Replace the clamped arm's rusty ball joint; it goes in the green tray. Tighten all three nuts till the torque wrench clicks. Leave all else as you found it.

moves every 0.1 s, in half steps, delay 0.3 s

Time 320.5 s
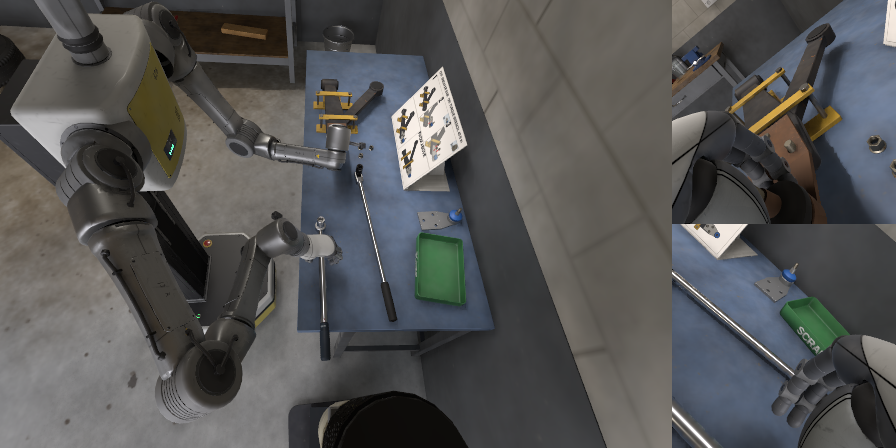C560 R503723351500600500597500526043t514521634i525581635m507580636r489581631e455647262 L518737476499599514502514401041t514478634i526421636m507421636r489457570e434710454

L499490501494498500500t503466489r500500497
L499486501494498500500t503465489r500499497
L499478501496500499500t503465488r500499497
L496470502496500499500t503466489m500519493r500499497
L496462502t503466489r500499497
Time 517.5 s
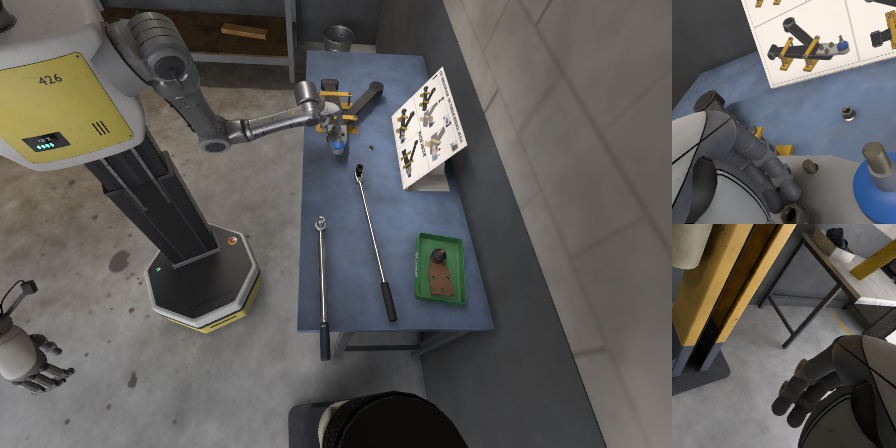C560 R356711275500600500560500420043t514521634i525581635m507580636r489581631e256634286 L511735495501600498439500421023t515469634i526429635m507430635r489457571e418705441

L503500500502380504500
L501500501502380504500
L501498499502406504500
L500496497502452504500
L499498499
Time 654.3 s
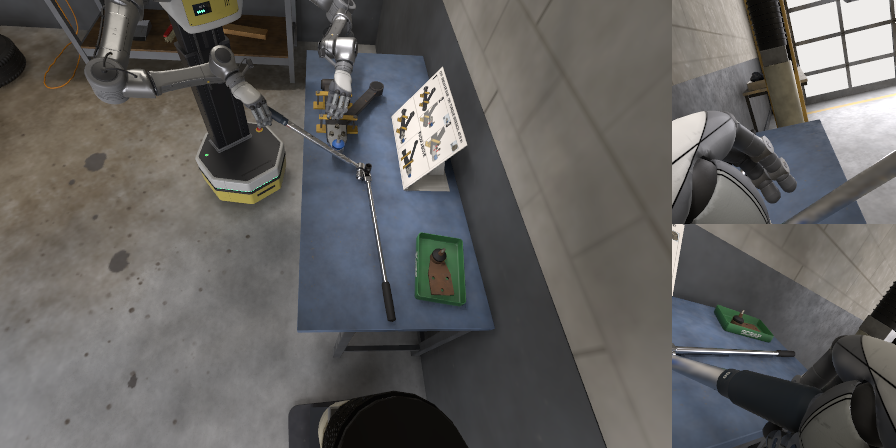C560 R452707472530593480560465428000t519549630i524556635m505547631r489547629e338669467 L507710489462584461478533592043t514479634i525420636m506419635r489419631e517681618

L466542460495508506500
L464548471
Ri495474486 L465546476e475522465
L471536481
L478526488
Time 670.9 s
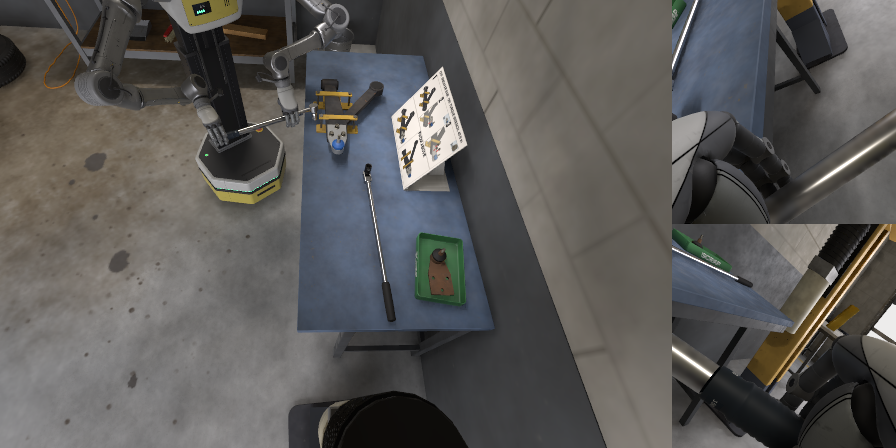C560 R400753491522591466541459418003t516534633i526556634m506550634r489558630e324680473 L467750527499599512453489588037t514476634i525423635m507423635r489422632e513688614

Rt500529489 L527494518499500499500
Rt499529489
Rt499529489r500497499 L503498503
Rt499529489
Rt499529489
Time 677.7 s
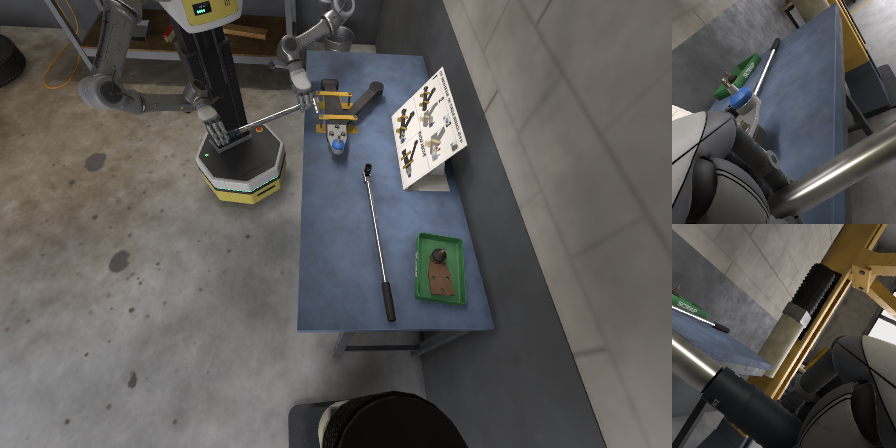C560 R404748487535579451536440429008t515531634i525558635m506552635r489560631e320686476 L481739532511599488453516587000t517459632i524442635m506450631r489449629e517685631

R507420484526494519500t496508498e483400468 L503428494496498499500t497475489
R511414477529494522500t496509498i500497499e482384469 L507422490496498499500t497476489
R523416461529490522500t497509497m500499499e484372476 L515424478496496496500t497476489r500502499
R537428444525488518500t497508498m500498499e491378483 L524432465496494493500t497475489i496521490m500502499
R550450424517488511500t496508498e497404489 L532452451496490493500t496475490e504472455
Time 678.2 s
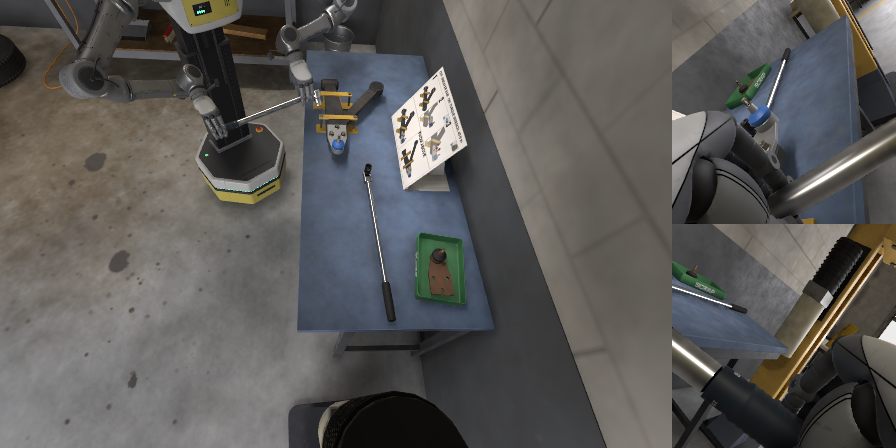C560 R405733484525592469545460420007t515531634i524557635m506552634r489560631e316666470 L482725529513598485452519585000t517459632i524443635m506450631r489450629e519679628

R560472410510488504500t496508498e507438493 L539474444498488493500t496476490e499484452
R567486406504486501500t496508498i499496499e517464494 L541486439500488494500t496475490i495520491r500502499e494492451
R567492406501486499500t496508498i499497499e528480493 L541490439498490496500t496475489e493494452
R567494409500486497500t496507498e535488492 L539492441498490496500t496475489e493494455
R567494409500488497500t496507498i500497499e541494492 L541492442497490494500t496474489i496521490m500502499e489496451
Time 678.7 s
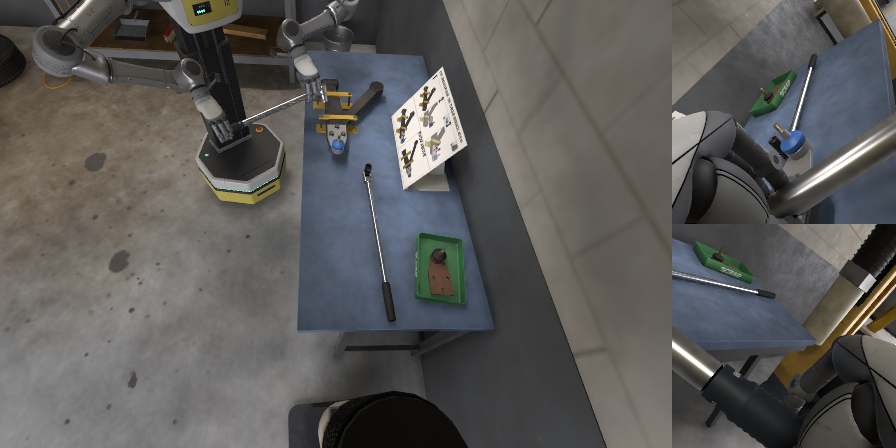C560 R418724465518597484557476421005t516532634i525557635m506551634r489560631e317646467 L491716516519597485445523580000t517459632i526444635m506451631r489450629e519674617

R567496412500488497500t496506498e549500491 L541492442498488496500t496474489e487494449
R564498415500488497500t496506498e554506493 L539496444500488497500t496474489e486498451
R559504426499490499500t496506498e554514493 L535500451500490497500t495474489r500503499e485502458
R548512441499492499500t496507498e551522496 L527510462499494499500t495474489i495520491e486506468
R527522468t496507498e537528499 L514520480t495474489r500503498e488512481
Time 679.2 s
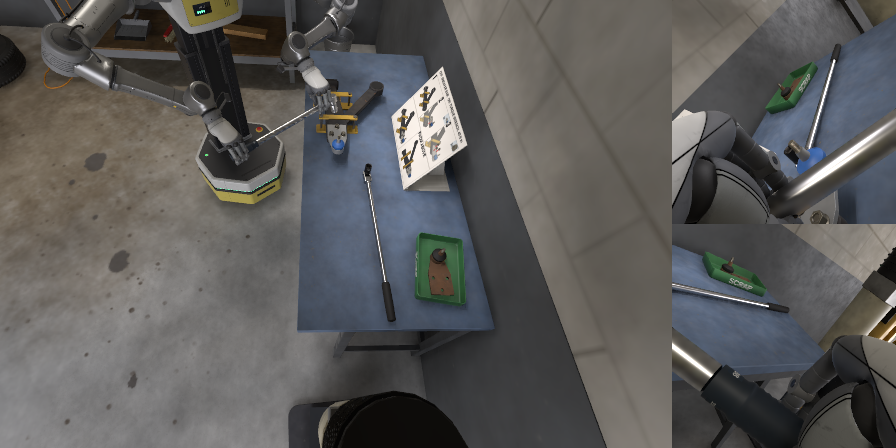C560 R435725441521597488565477428006t516532633i525557635m506551634r489560631e326644465 L502716500523596488437525574000t517459632i525444635m506451631r489450629e517673605

R510526490t496508498e521530501 L504524496497500497500t495474489r500504498e491516492
R501516501t496508498e513524501 L496516504t495474489e494512497
R499502504499498499500t496508498e511512500 Lt495474489r500503499
Rt496508498 L496494504500502500500t495474489
Rt496507498 Lt495474489
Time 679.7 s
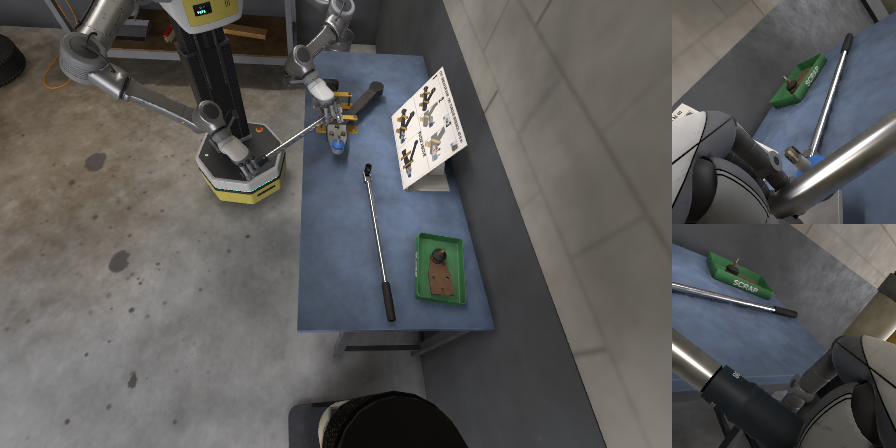C560 R442731433522597488567476430006t516532633i525557635m506551634r489560631e333650464 L506722495525596488435526571000t517460633i527444635m506451631r489451629e514676601

Rt496507498 Lt495474489r500503498
Rt496507498 Lt495474489
R500494503496502496500t496507498 L499492504503500503500t495474489
R499496501493502490500t496507498 L500492503509500508500t494474489
R497498503487502485500t496507498 L499492501513500512500t494474489
R496498502485502481500t496508498i499496499m500498499 L499492501517500514500t494474489
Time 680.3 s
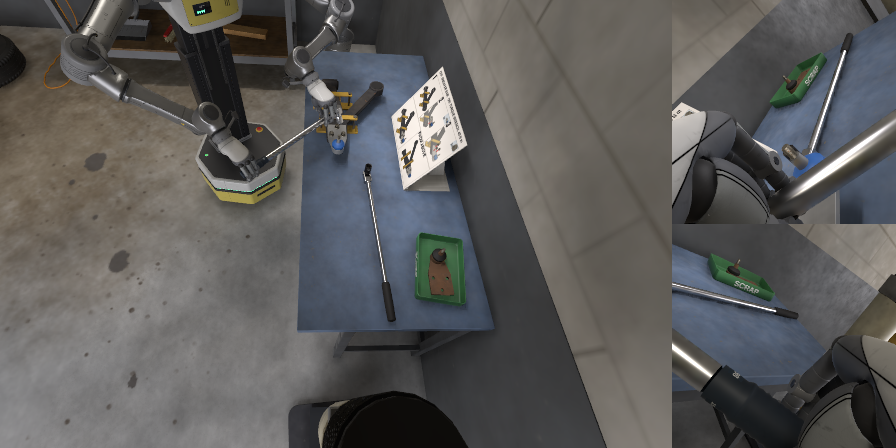C560 R442731433523597488568475431006t516532633i525557635m506550634r489560631e332651464 L506722495524596488435525571000t517460633i527444635m506451631r489451629e514676601

R496498502482504475500t496508499m500497499 L500492500519500515500t494474489
R497498500481504474500t496508499 L500492500520500519500t494474489
R497502500479504475500t496507498i499494498e485570519 L500494503520500519500t494474489
R497500500482502478500t497506499i500497499m500499500 L501492501517500516500t494474489
R497498503485502481500t497503499 L502492504516500512500t494474489i494520490
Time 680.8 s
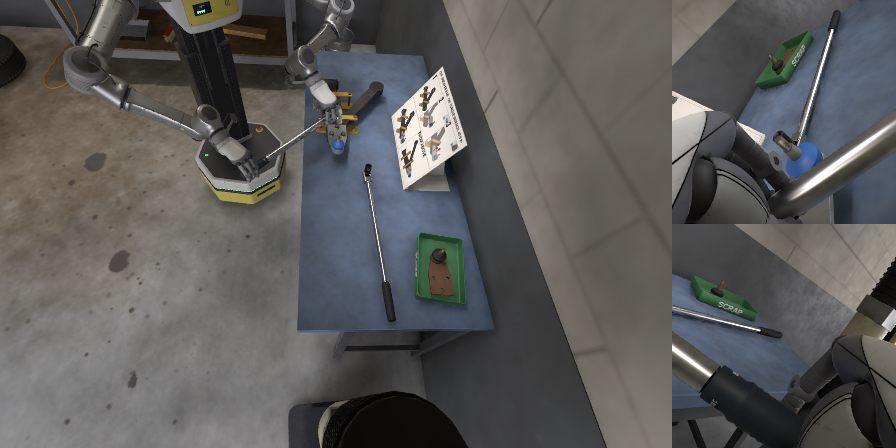C560 R442731432537590475560457433004t516533633i525558635m506549634r489560631e325665468 L506723495513599501432508572000t517460633i527444635m506451631r489451629e514672597

R497498503490502485500t498502500m500501500 L502490504512500511500t494474489
Rt498503499i499498499r500501500 L500490503t494474489i494521490e498486487
R497496503497500497500t499503500 Lt494474489i496521490
Rt499503500m500500501 Lt493474489
Rt499504499i500497499m500499500 L502492504500500500500t493474489
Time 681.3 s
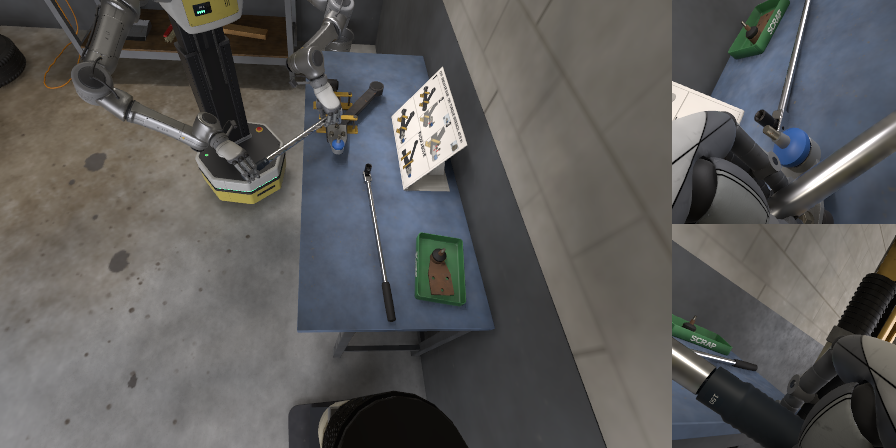C560 R443731431549579463550440438007t515531634i525558636m507551635r489560631e323676471 L506723495500599515431489571000t517460633i524444635m506451631r489451629e513668593

Rt499505499i500498500r500501500 Lt493474489
Rt499508498i499496499 Lt493474489
Rt500518495i498491497m499495497r500499500 L499490504t493474489r500503498
R497494503500498500500t502530490i497484493m499492495r500498499 L499490504500500500500t493474489
R497494503500500500500t503536486i496481491m499490494r500497499 Lt493474489
Rt503534486r500497499 L499490504500504500500t493474489
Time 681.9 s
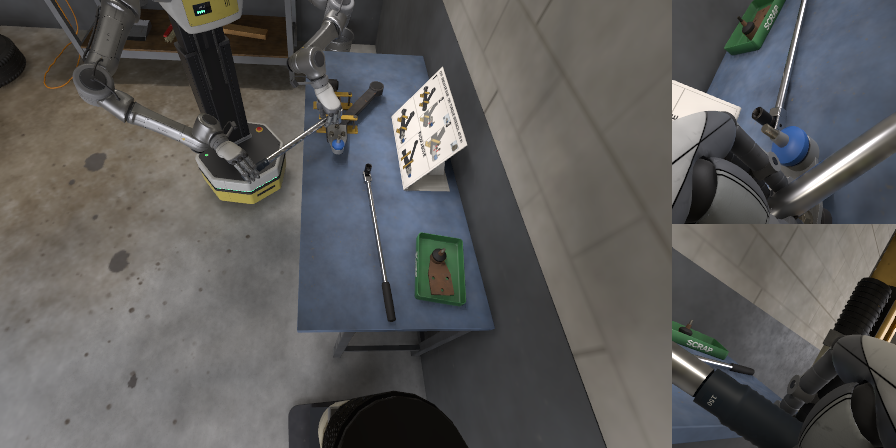C560 R443732431550578463550439439008t515529634i525557636m507551635r489562631e323676471 L506724495499599515431489571000t517460633i525444635m506451631r489451629e513668593

R497494503500500500500t502533487m499491495 Lt493474489
Rt502532487 L500492503499500499500t493475489
Rt502531488i496481491r500499500 L500492503494498495500t493475489
Rt501531488r500499500 L497492503490500490500t493475489
Rt501531488r500499500 L494492503485504486500t493475489
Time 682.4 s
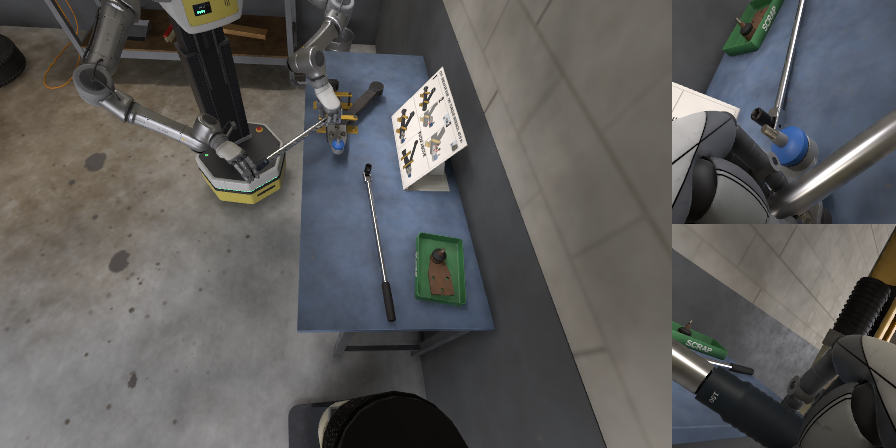C560 R443731431550578463550439438002t516534633i525556635m505548634r489559630e322676471 L506723495499599516432488572000t517460633i525444635m506451631r489451629e513668593

Rt501531488r500499500 L494492503481504482500t493475489
Rt501531488r500499500 L493492502477504478500t493475489
Rt500531488r500499500 L492492500475504477500t493475489
Rt500531488r500499500 L492494500475504477500t493475490
Rt500531488r500499500 L492494500477504481500t493475490e498520511
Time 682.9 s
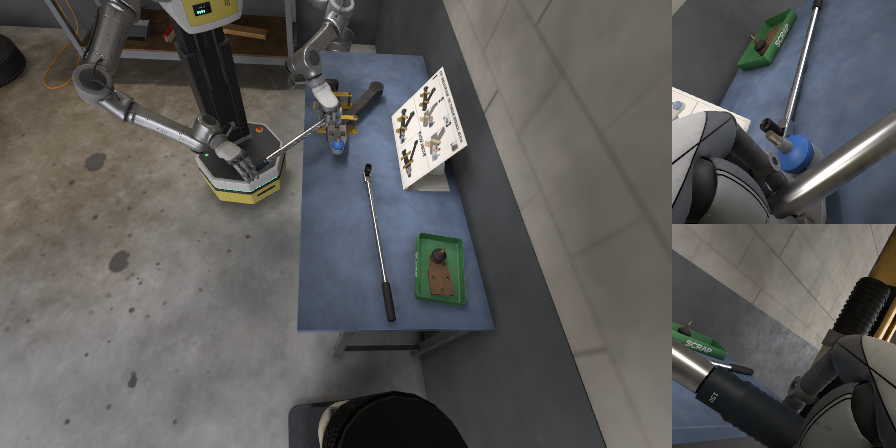C560 R442731431550578463550439438001t516534633i524556635m506548633r489557630e322676471 L506723494510599504431504573000t517459632i525444635m506451631r489451629e513672597

Rt500531488r500499500 L492494500481504485500t493475489
Rt500531488i497482492m499491495r500499500 L492494500485504486500t493475489
Rt499531488r500498500 Lt493475489
Rt499531488 L492494500t493475489
Rt499531488m499492495 L493490499t493475489
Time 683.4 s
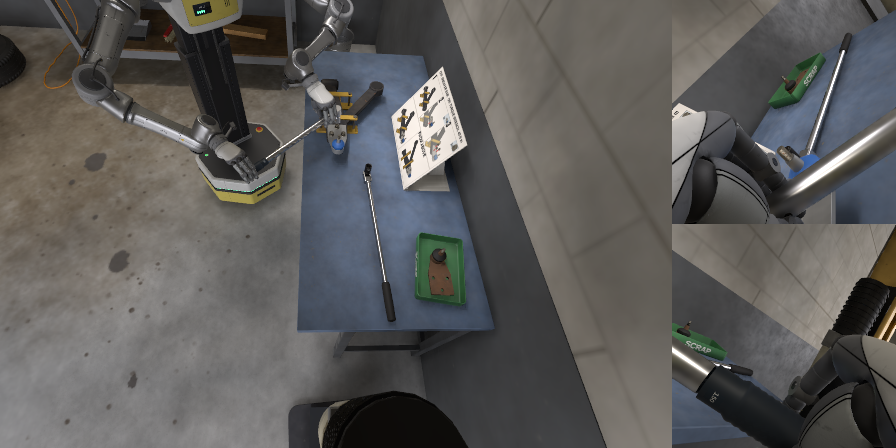C560 R442731430551578463549438439001t516534633i524555635m506548633r489556630e322677472 L506723493527595486436529571000t517459632i524446634m506451631r489453627e513677600

Rt499531488r500498499 Lt493475489
Rt499531488 Lt492475489
Rt499531488m500491495r500498499 L489490498t492475489e493512493
Rt499531487m500491494 L484488493497504500500t492475489e481538496
Rt498531488 L481488491t492475489e465570500
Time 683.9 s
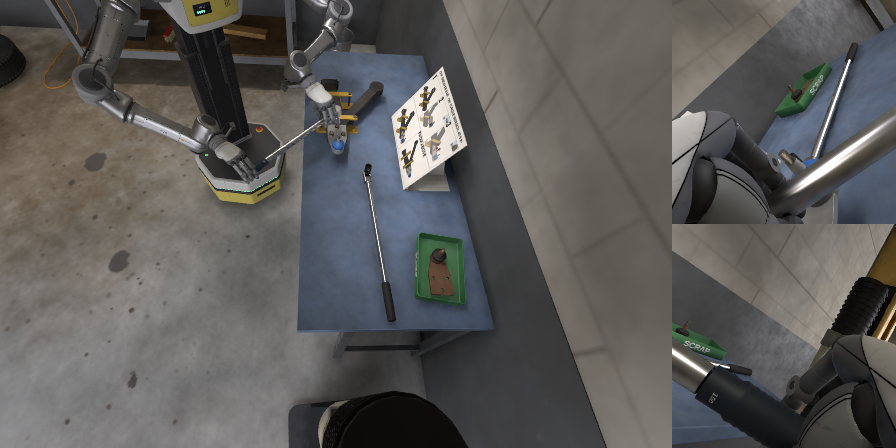C560 R442731430551578463549439438001t516534633i526555635m505547633r489554630e322677472 L506724493529594483437532571000t517459632i524446634m506451631r489453627e513678601

Rt498531488m499492495 L486490495t492476490r500497502e453586503
Rt498531488m499493496 L494494503t492475489i496518491e451584503
Rt498531488 L499496507501500499500t492475489e462560503
Rt498530488m499493495 L500496506t492475489e476530496
Rt498530488m500492494 Lt492475489e490508493
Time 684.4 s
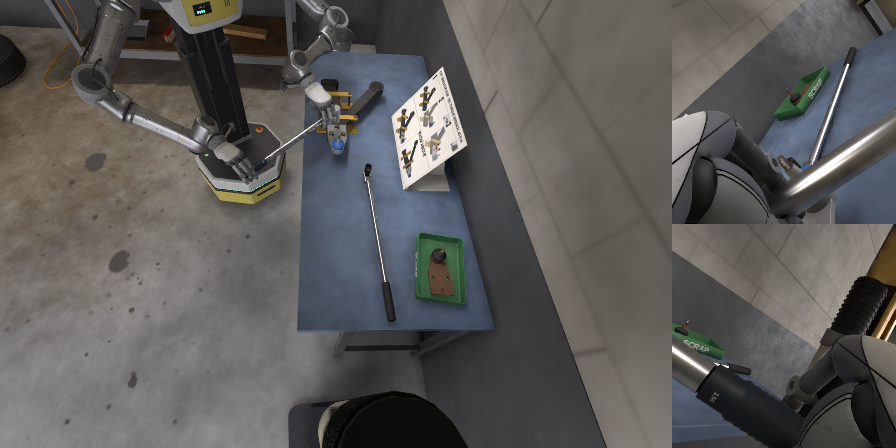C560 R441731430551578463549439438000t516534633i526555635m507547633r489554630e322677472 L505723492528594482437532571000t517459632i524447634m506451631r489452628e505694603

Rt497530488 Lt492475490i496517492
Rt497530488m499493495 Lt492475489
Rt497530488m499493496 Lt492475489
R503494508t497530488r500498499 L493490502t492475489i497519490
R506494511499498501500t497530488m498494496e503524508 Lt492475489
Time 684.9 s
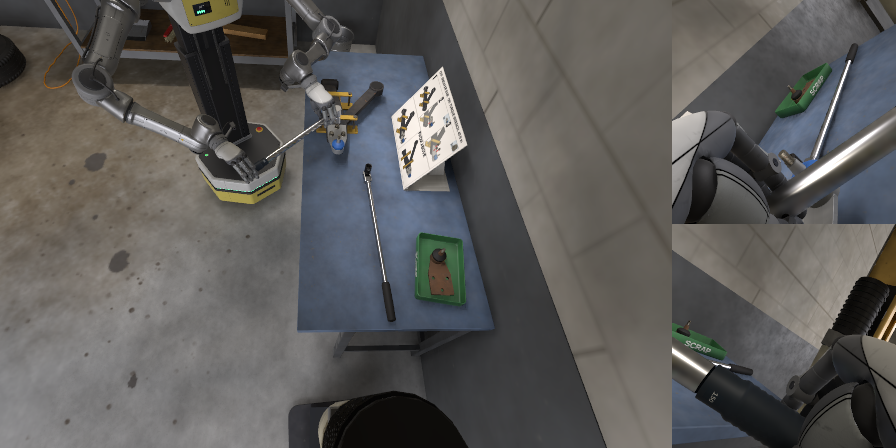C560 R442731430551578463549439438000t516535633i526556635m506547632r489554630e322676471 L506724493529594483437532571000t517459632i524447634m506451631r489451629e502698603

Rt497530488e499546518 Lt492475489
R502496510t497530488e495554523 Lt492475489i497517491
Rt496530488e501538517 Lt492474489i497517492
Rt496530488 Lt492474489
Rt496530488 L494490500t492475489
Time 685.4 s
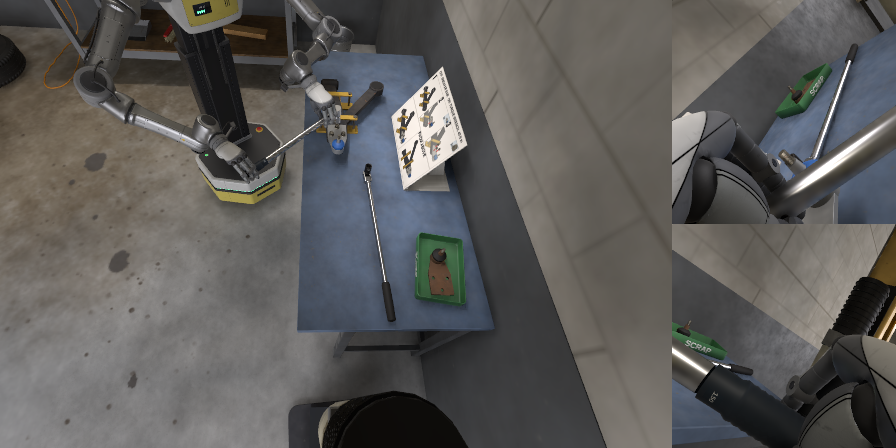C560 R442731430550578463550439438000t516535633i526555635m507547633r489554630e320683475 L506724493529594483437532571000t517459632i523448634m506451631r489451629e503698604

Rt496529488 Lt492475489
Rt496529488 Lt492475489
Rt496529488 Lt492475489
R502498510503498506500t496529489m498494497 L493492502503500503500t492475489
R502500510507498507500t496529489 L493494502507500507500t492475489
R502500510509498508500t496529489 L493494502509500508500t492475489
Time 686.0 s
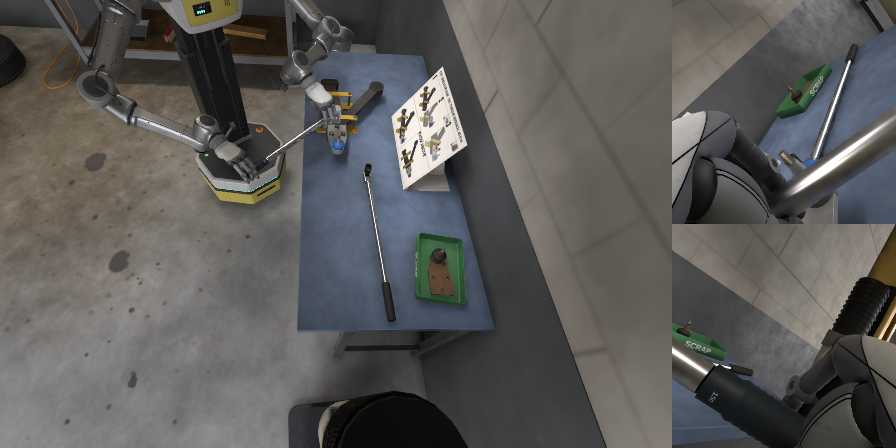C560 R442731430551578463549439438000t516535632i526555635m507547632r489554629e320685476 L506724493529594483437532571000t517459632i524447634m506451631r489451629e502698604

R503500508507498507500t496529489m498493496r500498499 L493492502507500507500t492475489
R503498508503498506500t495529489 Lt492475489
R502496510t495529489 L493490502t492475489
Rt495529489m499493495 Lt492475489
Rt495529489 Lt492475489
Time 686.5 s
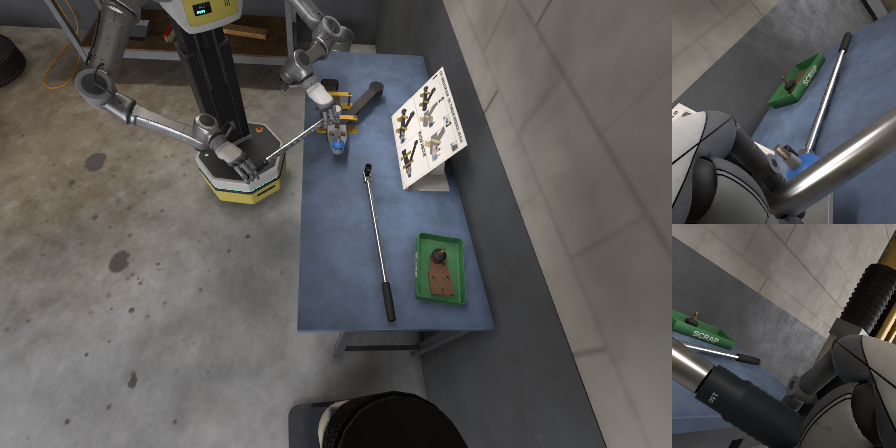C560 R442733431547582468552445435000t516535632i526555635m506547633r489554629e320683474 L506724493525596488435526571000t517459632i524447634m506451631r489451629e502697602

R502496510t495529489m499492495 L493494502t492475489
R498502514494500500500t495529489 L492508506496502499500t492475489
R493510519491502497500t495529489 L489520509491504497500t492475489
R493512519490502496500t494529489m499493496 L489520509491504495500t492475489
R499510516491500495500t494529489 L492508506491504495500t492475489
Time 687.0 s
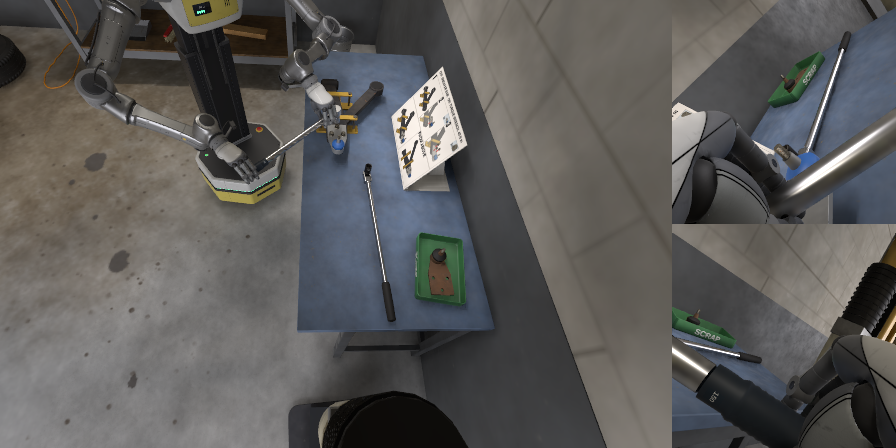C560 R442733431547582467552444436000t516535632i526555635m506547633r489554629e320683475 L505725493525596488435526571000t517459632i524447634m506451631r489451629e502698603

R505506510t494529489 L494504503t492475489e500502503
R507506510t494529489 L499500501t492475489e501496499
R510502510t494529489m499494496r500497499 L503498500t492475489e501496496
R510500510t494529489 L501498501500500500500t492475489e500498494
R509498508t494529489i495481491m499492495 L501498501t492475489e500498494
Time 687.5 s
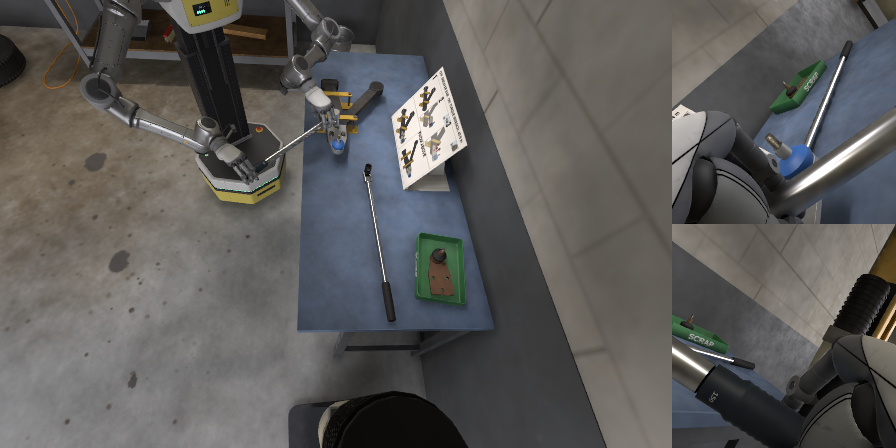C560 R441737432550578462549439438000t516535632i526555635m507547633r489554629e319689478 L505730494528594482437532571000t517459632i524447634m506451631r489451629e501701606

R509496508t493529489m501490493 L501496501t492475489e501496496
R509496508t493529489r501497499 L501494501t492475489
R509498508t493529489m500493495 L501494501t492475489
R510498510500500503500t493529489m499494497 L503496503501502501500t492475489
R509498508503500503500t492529489 L504496501503502503500t492475489
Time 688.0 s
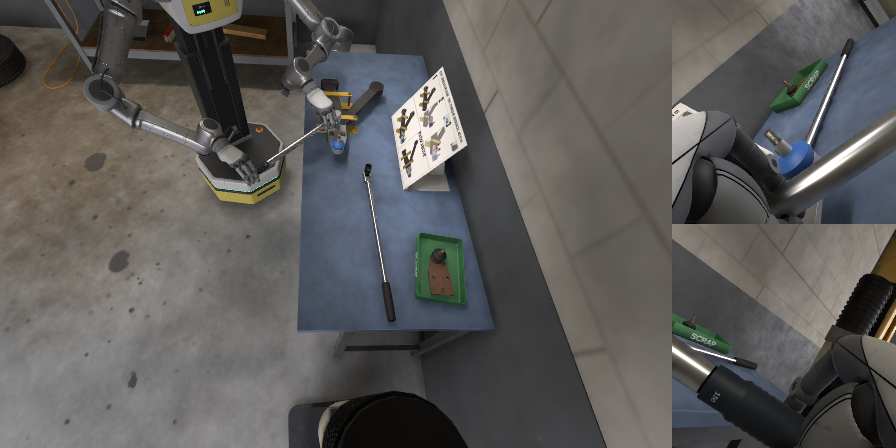C560 R442738432550578462550439439000t516535632i522555635m506546632r489552629e321690478 L506731494528594482437532571000t517459632i524447634m506451631r489451629e502701607

R506500508506500505500t492529489 L501498501504500507500t492475489
R503502508507500507500t492529489i499483492m499495497 L499500499506500508500t492475489
R503502506507500510500t492529489 L499500499509500508500t492475489
R503500506507498510500t492529489 L499498499509500508500t492475489
R503498506t492529489m500493496 L497498500t491475489
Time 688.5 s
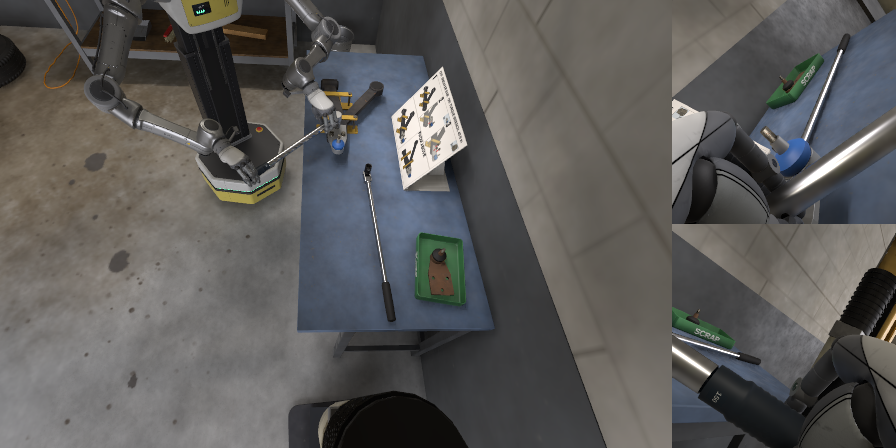C560 R443740432547581465552442437000t516535632i522554634m507546632r489552629e322689477 L507733494525596485436528572000t517459632i524446635m506451631r489451629e502700606

R502496507503500503500t492529489m500493495r500498499 Lt491475489
Rt492529489 Lt491475489
Rt492529489 Lt491475489
Rt491525491i500488495m500495497 L497500503t496483494i498513494
R503494506499500499500t492518495i501492497m500497499r500499499 L497500503500500500500t498495499i500504499m500501500
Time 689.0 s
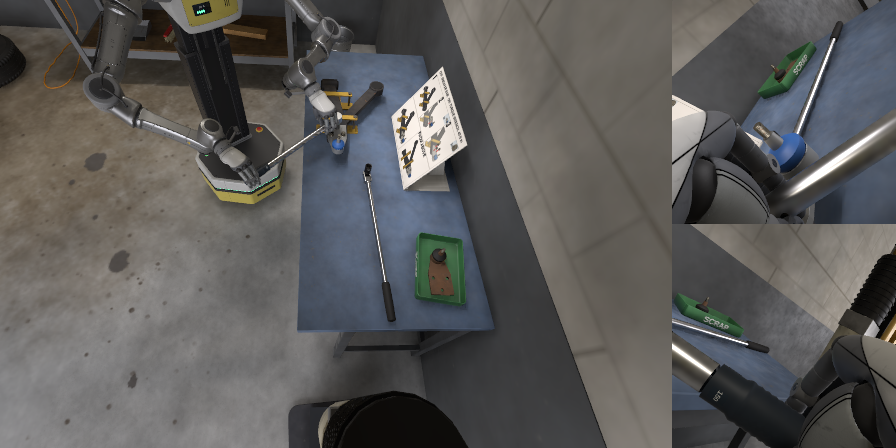C560 R443741432544584469555447435000t516535632i522554634m506545632r489551629e323687476 L507733494522597489435523572000t517458632i524446635m506451631r489451629e502699604

R502496504497500497500t494513497i501495499m500499500r499500500 L494500500501498501500t500501500i499500500m500499500
R500498503497500497500t495510498i500497499m501500500r499501500 L484504491i499499500r500499500
R500500503496500496500t496508499i500497499m500501500r500502501 L471506478503500503500t500500499i499500499m500498500r500498500
R499500501496500496500t497505500m500502501r500502501e506512505 L458510466i500499499m500498500r500498500
R496500502496500496500t497503500i500497499r500502501e504510504 L446514455506500503500t500503500i500496500m500496501r500496500
R497496500496500496500t498503499i499497499m500501501r500502501 L437520444509500505500t499507501i500491501m500490502r500491501e458494425
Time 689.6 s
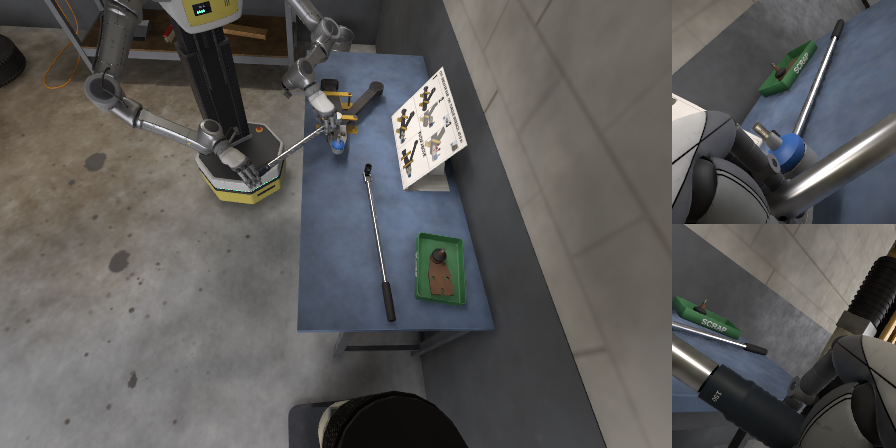C560 R443741432546583467553445436002t516534633i525557636m506547633r489553630e323689477 L505734492521597490434522572000t517460632i524445635m506450631r489450629e499700600

R496498499496500496500t499503499 L430520437510500510500t499507502i501490501m500487503r500487502e448490415
R496498499496500496500t499503499i499498499m501501500 L425514437516498515500i501492501m500488503r500487502e442482410
R493500499496500496500t499503499 L425506440519498518500t500501501
Rt500503499 L420502436515498514500m500496501
Rt500504500 L419500432507498507500t500498501
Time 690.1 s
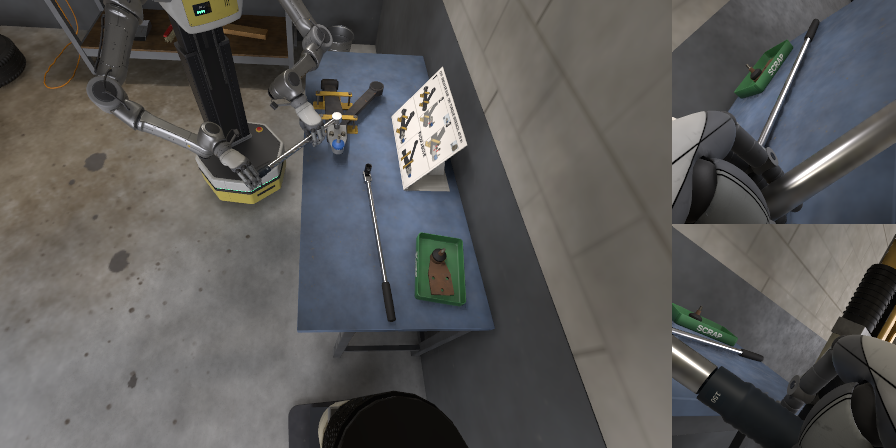C560 R443742431549580464551441438007t515530634i525557636m506550635r489556631e323692479 L490738478516599497433513573013t516467633i524436635m506438633r489439630e488699582

Rt500505499 L417500430500500503500r500499500
Rt500507499i500498500m499499500 L423500433494502497500t500499500e422474434
Rt500507499 L435502444488502489500e435480452
Rt500506499i500498500 L448500456483502484500e454484467
Rt500506499 L464500471481502485500e474488481
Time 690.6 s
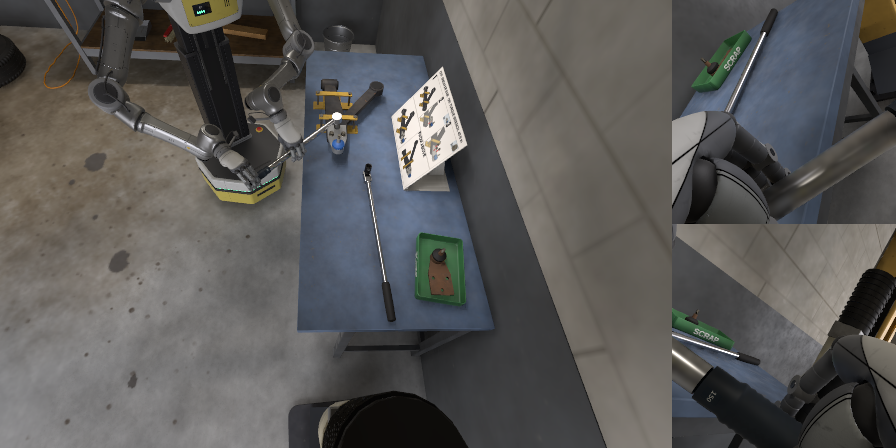C560 R443743431550578463550439439010t515528635i525557635m507551635r489556631e322693480 L469740461507600507431500572017t516466635i525433636m506433635r489432631e468692562

Rt500506499 L477498484484502488500e486492489
Rt500505499 L490498493
Rt500505499i499498499
L500498503
hold
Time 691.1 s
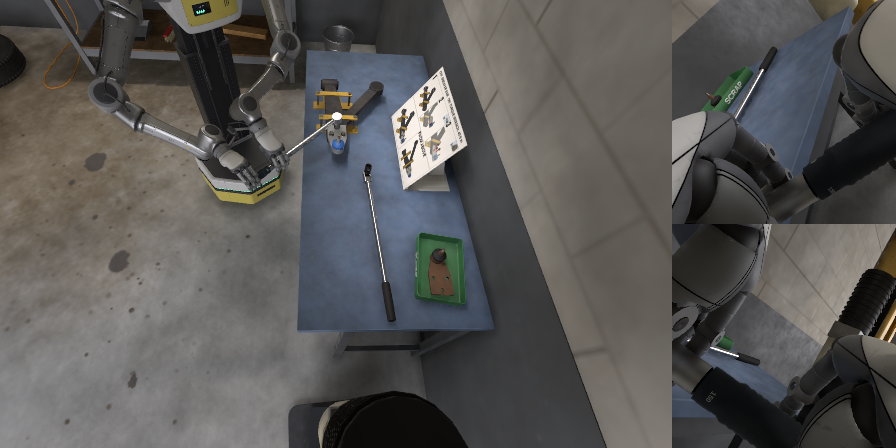C560 R443743431550578463550439439010t515528635i526558636m506551635r489556631e322693480 L459741451518598495433516572017t516466634i525433636m506433635r489432631e462690557

hold
L499496504499500499500
L500496506
L502496507
hold
hold
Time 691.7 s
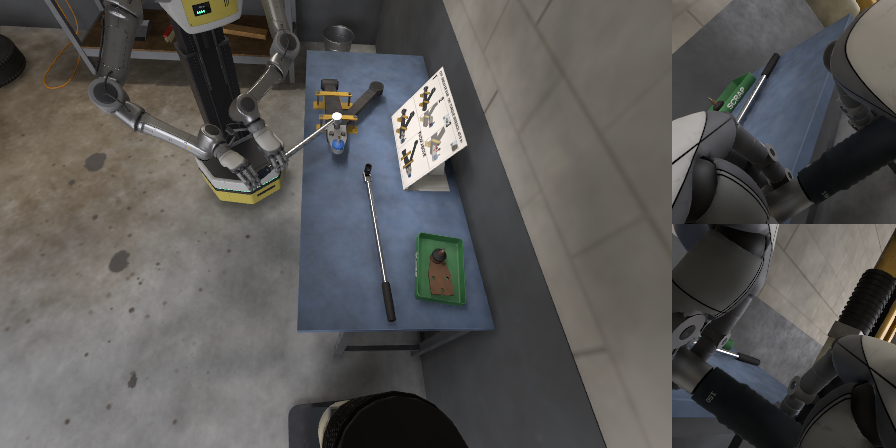C560 R443743431550578463550439439010t515527635i525557636m506551635r489556631e322693480 L459741451519598494433517572017t516466634i525433636m506433635r489432631e462690558

R494494503 L497498506500502500500i500501500
R486494512499504499500 L492498512500504500500t500497500i500505499m500503500r500504500
R477494525499508499500 L482496522500508500500t501496500i500506499m500504500r500505500
R463494542497514497500 L474496533500514500500i500504500r500505500
R452494557496518499500e469516518 L466496545500518500500i500501500r500501500
R444494571494520497500e467522524 L461496556500520500500t500495498i499506498r500502499
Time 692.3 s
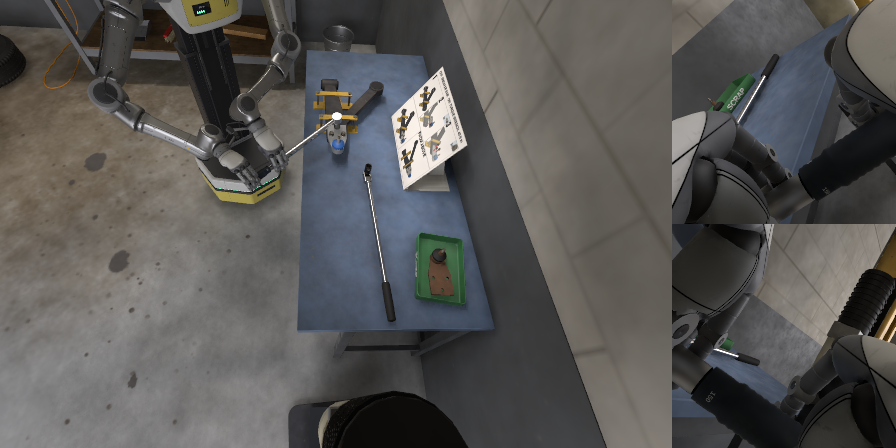C560 R442743432550578462548438438011t515528635i525558636m506552636r489557632e320694480 L458741452519598494435517574014t516465634i525435635m506434635r489434631e464691559

R442492580493522496500e470530529 L457496564500522500500t501487495i498512496m500502499r500504499
R442494588493524496500e476540538 L458496568500524500500t502480492i497517494m500505498r500505498
R445496591493526496500m500496498e483546542 L460496569501524501500t501481492i497519493m500505497r500506498
R448494594491526497500e490550546 L461496573501524501500t500485493i497520493m500506497r500507498e538514538
R451496599491526497500e496554548 L461496576500524500500t500488494e537514540
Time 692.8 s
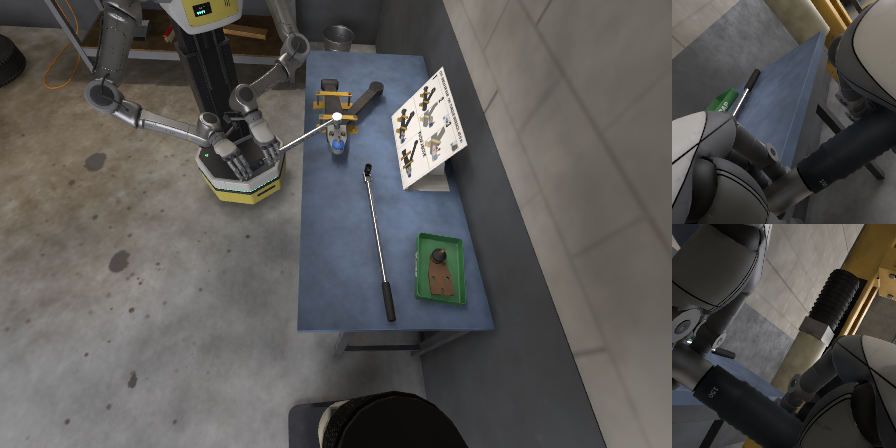C560 R431742445545575451536435433012t515531634i526562637m506555637r489560633e313701487 L450741463518598490448518583004t518454631i525432636m506437635r489433632e474697569

R452494603491524497500e503558552 L464496579500524500500t500488494r500506498e537512543
R457494607493524499500e510560556 L466496583500524500500t500489494e535512544
R461494606491524497500t501508501i498495498m500506498r500501498e517560560 L469494583500522500500t500489495
R466494600491522497500i498494497m499506497r500500498e521554556 L473494579500520500500t500491496m500505498
R477492574493514499500t501506500i498490495m499504496r500497497 L479496560500514500500t499492496i497523493
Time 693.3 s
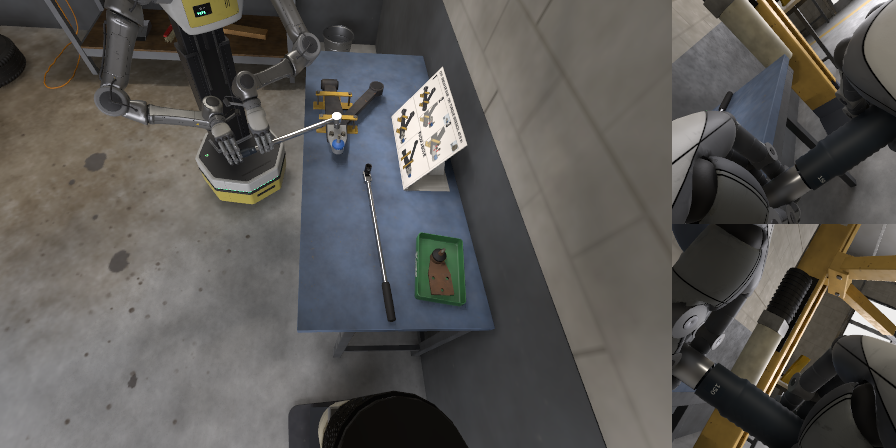C560 R420743463536571439520430431014t516532634i526566638m507559639r489564634e312713498 L443741477515598487466517592000t519448629i525430636m506437634r489433632e484700579

R486490547i497484494m499496494r500490496 Lt499493497r500508497
Ri497481493m499491493r500487495 Lt499494497
R491490530497502500500i497479493m500489493r500485493 Lt499494497
Ri497478493m500488493r500483492 Lt499494497r500508497
Rt500501500i496478493m500487494r500481491 Lt499494497
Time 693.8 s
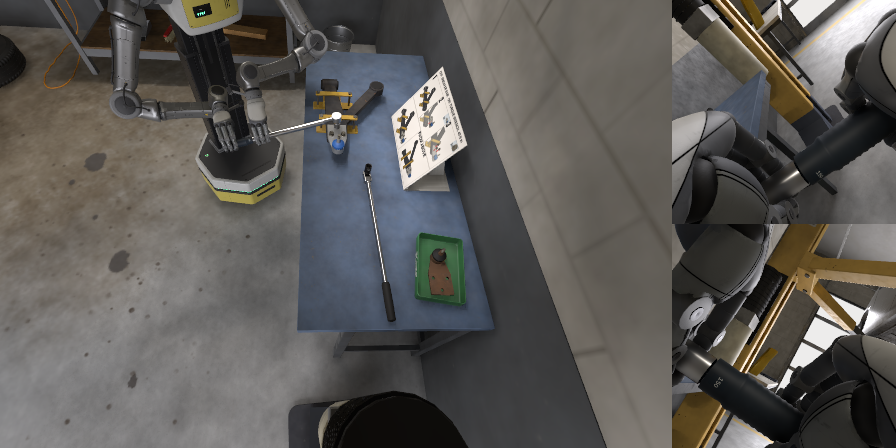C560 R416743475529568433511428431016t517539634i526572637m506570637r489573635e314720505 L441741486513598486477516596000t520445628i525425637m506434635r488429633e488701585

Ri496477493m499487494r500481491 L488496527t499493496
R489490544496504499500i496477492m499486494r500480491 L487496534497504497500t499493496r500507498
R485492560494510500500i497477492m499487494r500480491 L487496546497508497500t499493496
R483492577494514500500t501504499i496476491m500487494r500479490 L485496560499512499500t499493496
R481492587494516500500i496476491m500486494r500479490e520544560 L485496566499514499500t499493496
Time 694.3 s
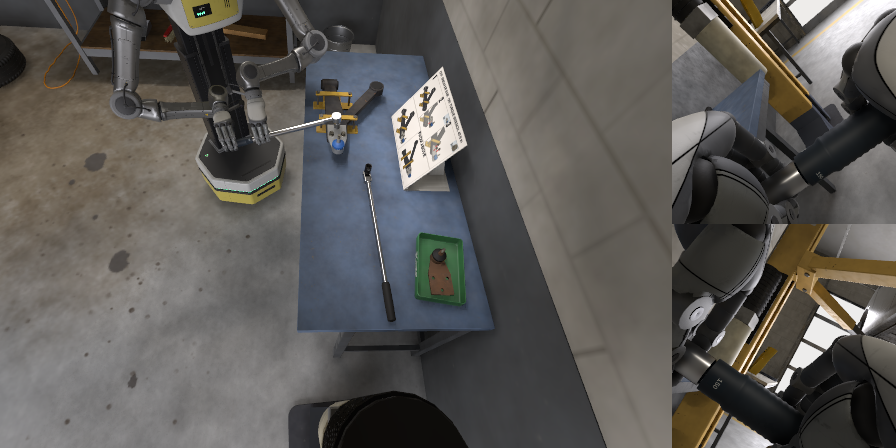C560 R416743475528568433510428431012t516538635i525567636m506565635r489568632e314720506 L440741487513598487477516596000t520445628i525426637m506434635r488429632e488701585

R484492584494514500500t501505499i496476491r500478490e515546572 L486494564499514499500t499493496i497527492
R487492575494512500500t501506499i497475491r501478489e509542575 L488494557499512499500t499493496m500509496
R488492560t501507498i498475490m499487493r501478489e507528554 L490494546t499493496
Rt501508498r502477488 Lt499492496
Rt502509498i502474489m499487493r501477488 L491494530496502499500t499492495
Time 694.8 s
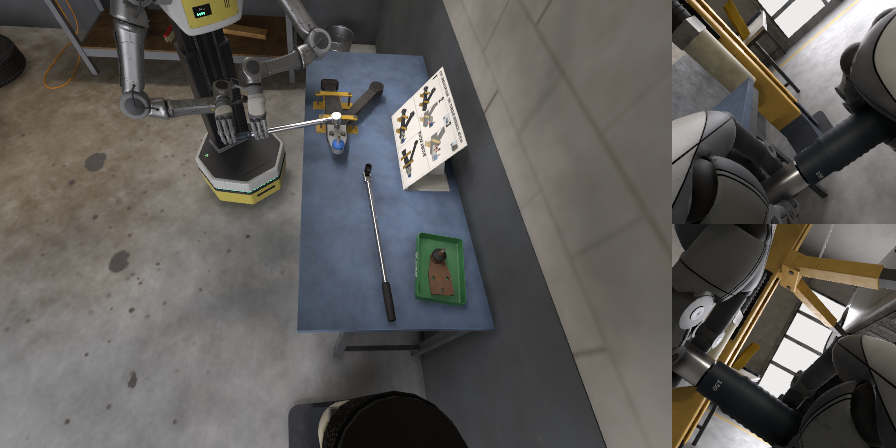C560 R413743485522567429503426432011t516536635i524565636m507563636r487566632e317729519 L439741495511598486486516598000t520445628i525425637m507433635r488428633e493701592

Rt502510498i502474489r502477488 Lt499492495m499510496
Rm499487493 Lt499492495
R494490544497504500500t502511497i497474488r500476487 L492492531t499491495i497529491
R496492554496506502500t502512497i495474488e512520539 L493492543496504499500t499491495
R496492565496508502500t502513497i494474488e513528559 L492494553496508499500t500490495i497530491r501509497
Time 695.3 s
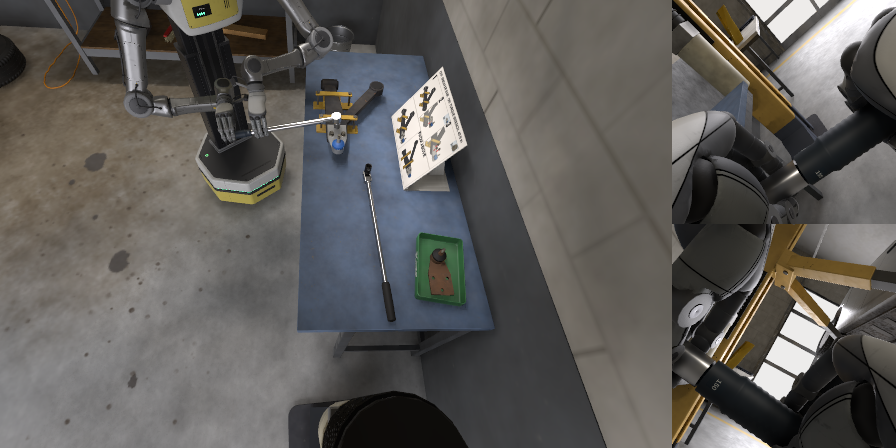C560 R413743486521566428502426433010t516536635i525563636m507561635r491564632e317730521 L439741496511598486488516598000t520444628i525425637m506433635r488428633e494701593

R496492562496506502500t503513496r496476487e510524551 L492494550t499490495i497530491
Rt503514496m498488494 Lt499491495r500509497
Rt503515496i493474488r497475486 L494492533t499491495r500509497
Rt503516496 Lt499492495
R498490542t503516495i493474487m500489494 L493492534496502499500t499492495i497530491r500509497
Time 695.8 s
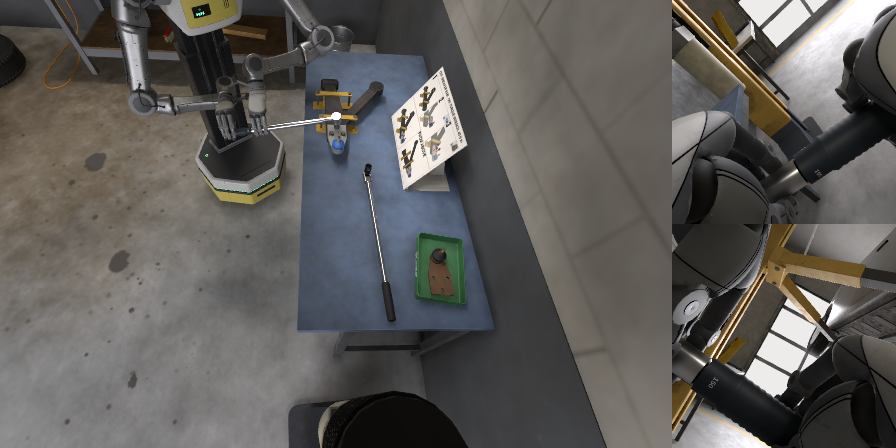C560 R412743490517566427499426433009t516536635i527562636m507560635r493563632e318733528 L438741499511598485491516598000t520443627i525423637m506432636r489427633e495701595

R497490555496504502500t503517495m500490494e510514536 L493492545496506499500t499492495r500508497
R498490567494508500500t503518494i492474487e512522560 L495492555496508499500t499492495
R498490564t503517495i492472487m500489494e510518551 L493492554t499492495i496532490m500513495
R500490508497498500500t503517495r504484490e500496486 L500492511497500500500t499491495i496534490r500509497
R500492500500496500500t503518494i493471486r504485491e498490470 Lt499492495r500509497
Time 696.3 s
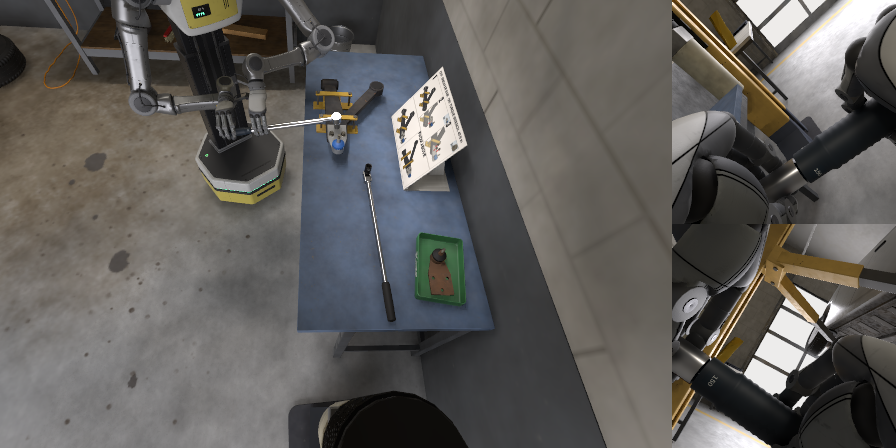C560 R411743491516565426497425433008t516537635i528563636m505561635r486555629e319735533 L438741500510598486493515599000t520442627i526422637m506431636r488426633e497701597

Ri494471486r504487492 Lt499492495
Rm500489493r504490493 Lt499491495r500507498
Rt504519494 Lt499491495
Rr500493495 L498494526496500499500t499491495 B500500499
R502492530r501494496 L498494526t499491495 B499507493
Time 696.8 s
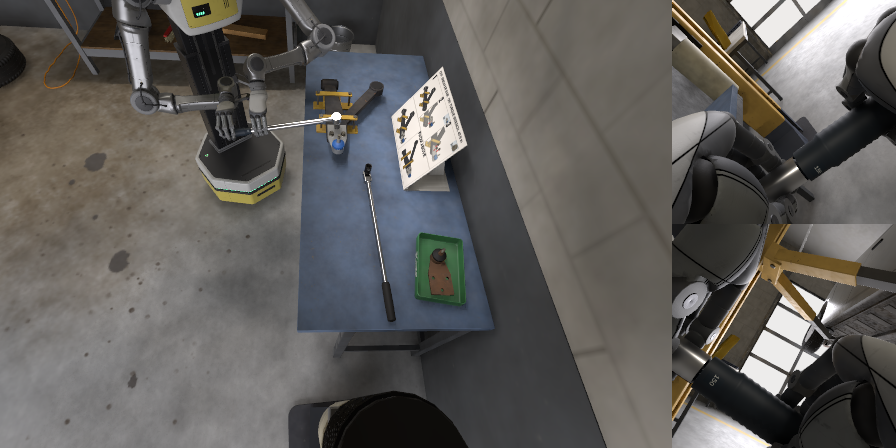C560 R411743489515566426497426433008t516538635i526563636m506561636r487552627e318734531 L439741499509599487494514599000t520442626i525421637m507431636r488426632e496700595

Rr502496497 Lt499491495 B496519484
Rr502497498 Lt499491494 B494528477
R501488540t504519494m499488493r501498499 Lt499491494 B494526480
Rm499487493r501498499 Lt499491495 B496514490
R497494509499500499500m499485493r501498500 L497494509499500499500t499492495 B500499501
